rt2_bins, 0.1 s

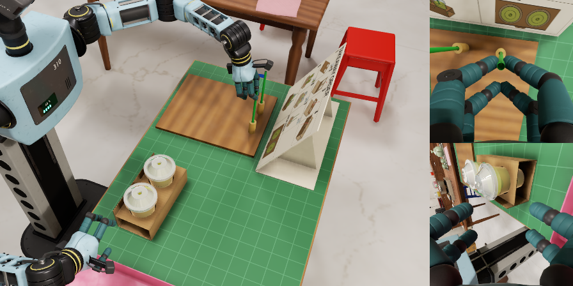R 435 -283 177, -1 82 -57, 2 -57 -82, 59, tips 19 -38 120, 19 38 120, -19 38 120, -19 -38 120. L 601 311 183, 27 4 -96, 14 -99 0, 3, tips 19 9 130, 19 -10 130, -19 -7 130, -19 5 131. Base. Camera 853 -655 1125, -23 60 -77, 93 38 2

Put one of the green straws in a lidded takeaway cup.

0 128 128 128 128 128 128 120 128 128 128 128 128 128 128 128 128 128 128 128 128 128 128 128 128 128 255 128 128 128 128 128 128 128 128 128 128 128 128 128 128 128
